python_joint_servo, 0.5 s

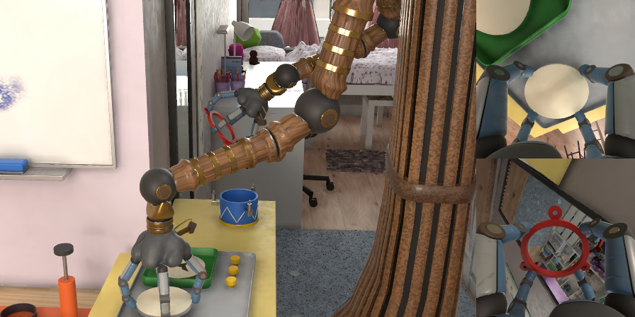R joints -61 -47 34 114 -19 -37 70, 512 -350 228, 76 -7 -65, 63 -21 75, 129, tips 0 -77 179, 75 0 179, 0 72 179, -74 0 179. L joints -9 11 43 70 -8 -78 -15, 535 473 40, 0 0 -100, -96 -28 0, 122, tips 0 74 179, 70 1 179, 0 -68 178, -72 1 179. Torso joints 671. Camera 209 1738 829, 11 -94 -32, -99 -12 0
right.servo_j([-1.059, -0.827, 0.585, 1.982, -0.323, -0.644, 1.224])
right.gripper.move(0.129)
right.move_thumb(0.000, -0.077, 0.179)
right.move_index(0.075, 0.000, 0.179)
right.move_middle(0.000, 0.072, 0.179)
right.move_ring(-0.074, 0.000, 0.179)
left.servo_j([-0.152, 0.185, 0.744, 1.223, -0.143, -1.353, -0.267])
left.gripper.move(0.122)
left.move_thumb(0.000, 0.074, 0.179)
left.move_index(0.070, 0.001, 0.179)
left.move_middle(0.000, -0.068, 0.178)
left.move_ring(-0.072, 0.001, 0.179)
torso.move(0.671)

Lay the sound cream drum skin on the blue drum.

right.gripper.move(0.114)
right.move_thumb(0.000, -0.066, 0.178)
right.move_index(0.050, 0.003, 0.176)
right.move_middle(0.000, 0.049, 0.176)
right.move_ring(-0.049, 0.003, 0.176)
left.servo_j([-0.208, 0.122, 0.715, 1.448, -0.095, -1.532, -0.214])
left.gripper.move(0.107)
left.move_thumb(0.000, 0.062, 0.178)
left.move_index(0.047, 0.000, 0.176)
left.move_middle(0.000, -0.049, 0.175)
left.move_ring(-0.048, 0.000, 0.176)
